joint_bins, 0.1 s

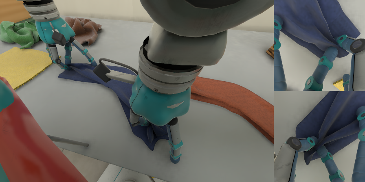R joints 77 4 -87 106 70 -85 148, 226 64 22, 0 0 -100, 86 -50 0, 0, tips 0 -12 123, 76 0 122, 0 1 118, -77 0 121. L joints 18 91 -46 137 68 -68 80, 257 391 22, 0 0 -100, -91 -42 0, 0, tips 0 33 122, 76 0 122, 0 25 109, -75 0 122. Torso joints 419. Base. Head 34 52. Camera 139 43 225, 51 35 -78, 56 -83 0

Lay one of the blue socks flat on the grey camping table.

128 128 128 128 128 128 128 15 128 122 130 130 128 126 128 138 131 125 128 125 127 129 128 129 128 129 128 0 128 128 128 128 128 128 128 128 128 128 128 128 128 128 128 128 128 128
